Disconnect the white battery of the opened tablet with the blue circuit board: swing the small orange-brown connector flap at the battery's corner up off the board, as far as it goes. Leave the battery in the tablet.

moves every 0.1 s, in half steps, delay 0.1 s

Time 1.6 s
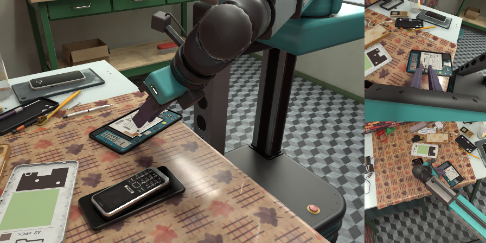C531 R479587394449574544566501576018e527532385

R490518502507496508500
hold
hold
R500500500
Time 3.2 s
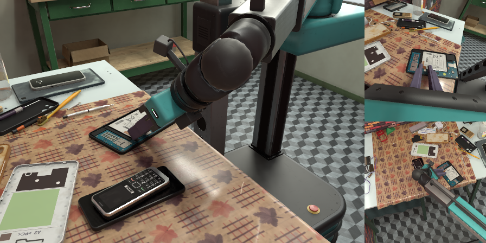C531 R477592394444569546564500577018e528541384

hold
hold
R500500500500500500482
hold
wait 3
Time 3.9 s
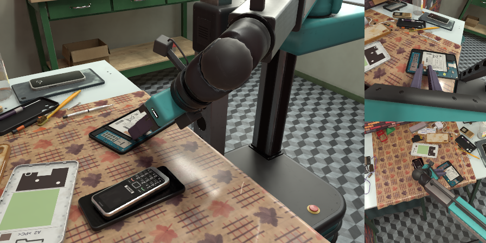C531 R477592394444569546564500577008e528541384

hold
hold
hold
R500500500495500493500
R500500500490500485500
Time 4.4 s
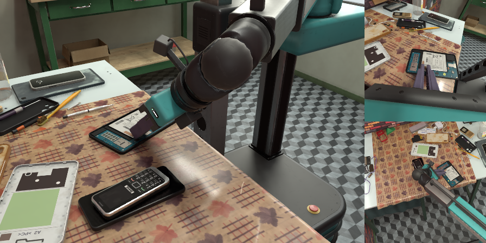C531 R477592394445570546564500577008e527541385

R497500501484500483500
R497500501483500482500
R499498502482500479500
R499498502481500476500
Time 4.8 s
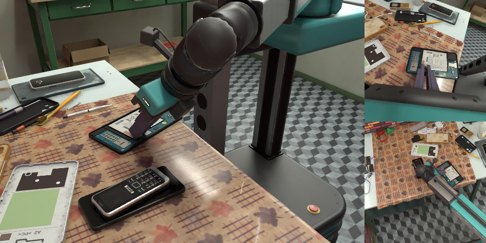C531 R477593394453580538564500577008e522535389

R499496502479500475500
R499498502478500473500
R497496501477500472500
R496496503475500471500
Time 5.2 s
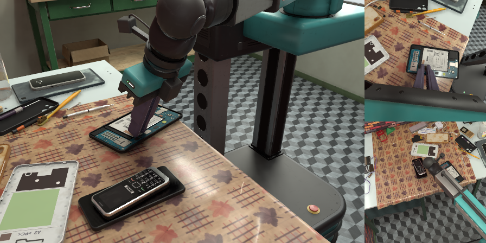C531 R476592395472593523564500577007e509526400

R496498503475500471500
R499498502475500471500
R499498502477500472500
R499498502477500472500
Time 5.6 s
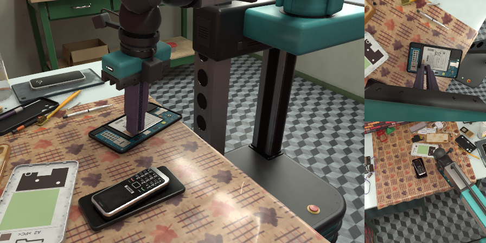C531 R476592395494600505564500577007e496523411

R497498501475500471500
R496498503475500471500
R496500503475500471500
R499500502475500471500
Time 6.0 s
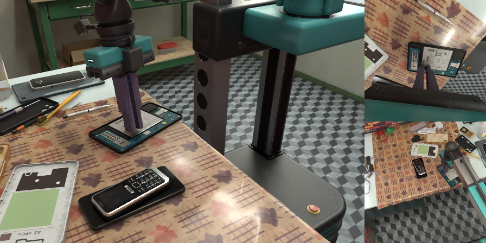C531 R475592395512599490564500577007e486523419

R499500502475500471500
R498500504476500469500
R496500503476500469500
R497500501477500472500
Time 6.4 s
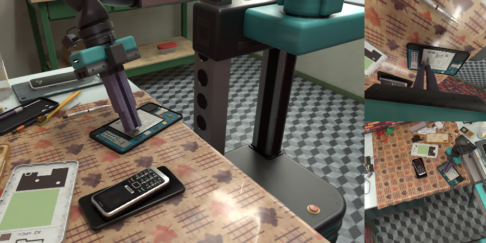C531 R475592396534590472564500577007e472529429

R497500501479500475500
R499500502484500480500
R499500502490500488500
hold
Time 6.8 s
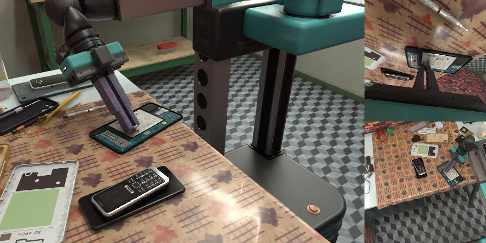C531 R474592396551576458564500577007e461538438

hold
hold
R500500500500500500510
R500500500500500500508
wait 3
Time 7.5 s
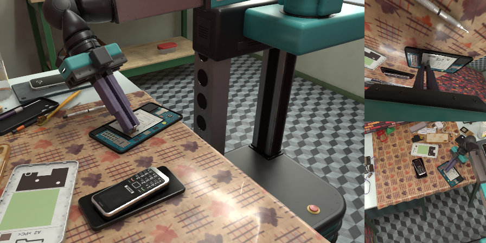C531 R474592396551575458564500577013e461538438

hold
R501492498503500504524
R501478498510500512500
R501462498518500521500
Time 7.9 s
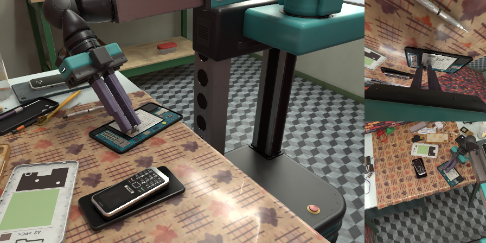C531 R474592396551576458564500577015e461537437

R503446499523500528500
R504436497524500531500
R504432497524500531500
R504436497525500529500
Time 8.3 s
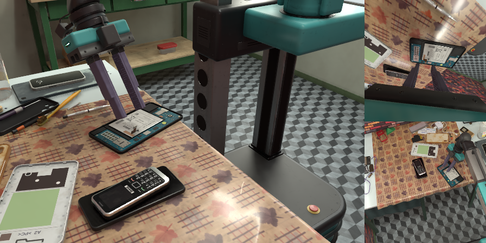C531 R475579396532591473564500577039e475515428

R504446497524500527500
R502462496518500521500
R501482498
R500496500503500504500
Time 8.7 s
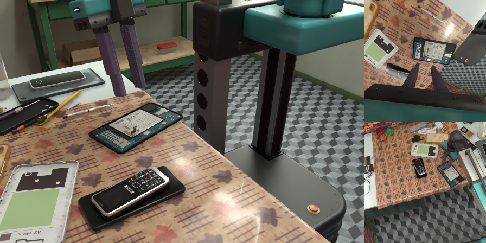C531 R475570396517598486564500577039e483505421

hold
hold
hold
hold
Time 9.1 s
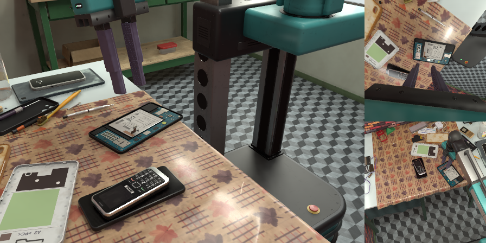C531 R475569396515598487564500577039e484504420

hold
hold
hold
hold
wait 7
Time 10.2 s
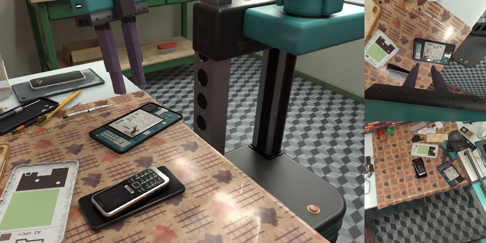C531 R475569396515598487564500577039e484504420

hold
hold
hold
hold
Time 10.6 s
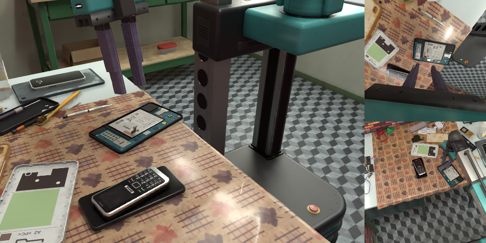C531 R475569396515598487564500577039e484504420

done
